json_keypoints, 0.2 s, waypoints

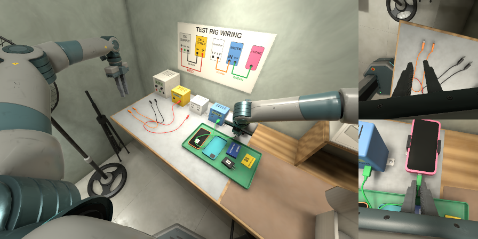R 681 -79 900, 45 -14 -88, -28 -96 0, 11. L 626 599 1015, -9 -7 -99, 99 8 -10, 26. Base. Head 23 44. Camera 131 35 1446, 67 28 -69, 39 -92 0
{"right": {"points": [626.8, -62.6, 1005.8, 685.3, -64.3, 899.9, 676.6, -93.8, 900.0]}, "left": {"points": [637.3, 607.4, 1134.3, 648.8, 600.9, 1012.8, 603.4, 597.1, 1017.4]}, "base": [0.0, 0.0, 0.000], "head": [0.398, 0.761]}

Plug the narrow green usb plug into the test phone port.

{"right": {"points": [635.9, -65.4, 1005.4, 694.2, -72.2, 900.2, 688.3, -91.7, 900.2]}, "left": {"points": [638.7, 607.1, 1133.8, 650.1, 600.6, 1012.3, 604.7, 596.8, 1016.9]}, "base": [-0.1, 0.0, 0.000], "head": [0.412, 0.763]}
